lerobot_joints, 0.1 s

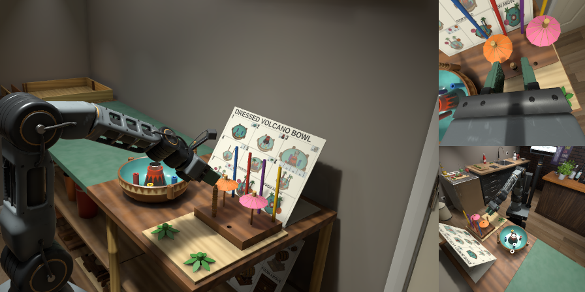R joints 14 -3 121 -50 19 -120, 510 -159 183, 66 -42 -62, -54 -84 0, 34. Torso joints 406. Base. Camera -345 -635 668, 82 43 -37, 49 -87 6
{"j1.pos": 14.0, "j2.pos": -2.8, "j3.pos": 120.5, "j4.pos": -49.7, "j5.pos": 18.7, "j6.pos": -119.9, "grip.pos": 36, "t1.pos": 405.9, "forward.pos": 0.0, "left.pos": 0.0, "turn_left.pos": 0.0}

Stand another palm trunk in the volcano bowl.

{"j1.pos": 14.0, "j2.pos": -2.6, "j3.pos": 120.4, "j4.pos": -50.1, "j5.pos": 18.7, "j6.pos": -119.5, "grip.pos": 36, "t1.pos": 405.9, "forward.pos": 0.2, "left.pos": 0.0, "turn_left.pos": 0.0}
